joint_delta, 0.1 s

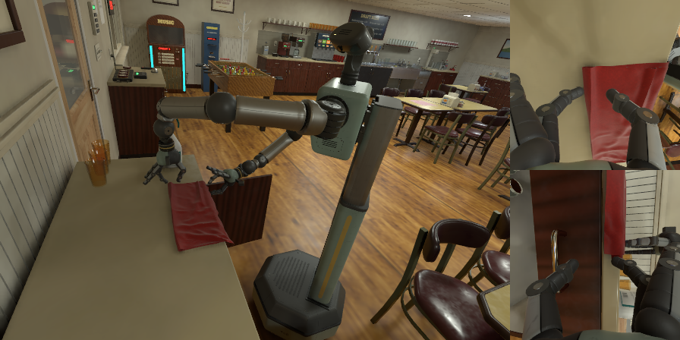R joints 39 14 -89 77 10 4 43, 515 230 860, 38 91 -17, 7 16 98, 50, tips 0 -35 145, 23 100 131, 0 33 146, -23 100 131. L joints 97 39 -116 62 -75 19 151, 619 383 946, -6 -5 -100, -79 -61 8, 34, tips 0 26 144, 23 -103 129, 0 -25 147, -23 -102 129. Torso joints 790. Camera -28 1111 1562, 31 -81 -49, -90 -41 11

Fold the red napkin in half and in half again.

R501498501496499501501499t500500500i500503497m500500500r500503497 L492488497478505506492501t500500500i500500500m500500500r500500500
